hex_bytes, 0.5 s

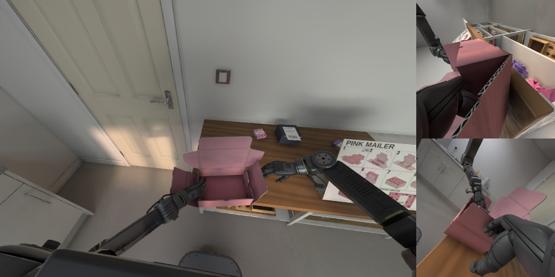R 271 560 289, -29 96 5, -95 -29 14, 60, tips 12 3 104, 17 76 105, 3 76 105, -11 77 102, -23 77 90. L -51 632 303, 0 53 85, -100 6 -4, 0, tips 13 -36 102, 17 -46 100, 5 -47 99, -11 -65 102, -23 -67 92. Base. Head 7 46. Camera 1540, 0 73 69, 100 0 0

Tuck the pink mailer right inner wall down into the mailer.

7CC9557EA8C48546E64228008008008008008008008008008008008008008008007FF806804800800800FFF800800800800800800800800800800800800800800800800800800800800
